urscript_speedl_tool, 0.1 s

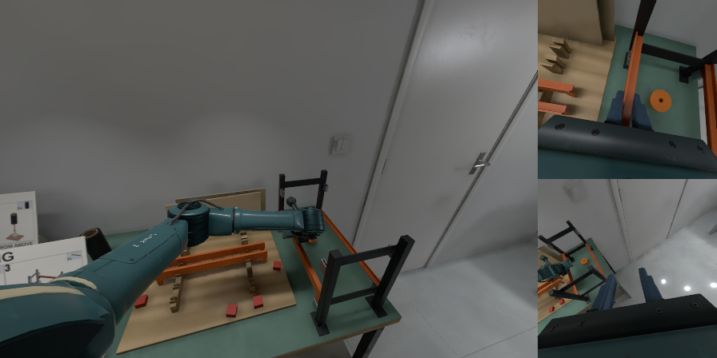R 448 123 127, 16 65 74, 98 -2 -19, 40. L 85 474 501, -14 77 63, 98 0 22, 15. Base. Head 23 27. Camera 572, 0 45 89, 100 0 0

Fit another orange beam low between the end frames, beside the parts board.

speedl(in_tool([0.000, 0.000, 0.000, 0.00, 0.00, 0.00]), a=5) # right
rq_move(163) # right
speedl(in_tool([-0.009, 0.009, 0.009, 0.03, 0.03, 0.02]), a=5) # left
rq_move(255) # left
set_base([0.000, 0.000, 0.00])
set_head([0.00, 0.00])
